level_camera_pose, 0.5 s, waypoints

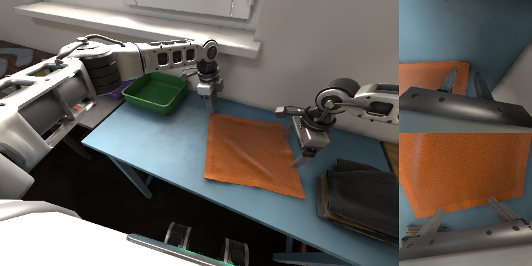R 296 415 266, 0 100 0, 13 0 99, 104. L 52 401 453, 17 98 -5, 37 -2 93, 40. Base. Head 14 52. Camera 1232, 0 78 62, 100 0 0
R574604316500600500513500599104 L513600363517598495537498593040 B500500500 E500500

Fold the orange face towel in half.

R573595309500600503513497599104 L511590347512599502531494595040
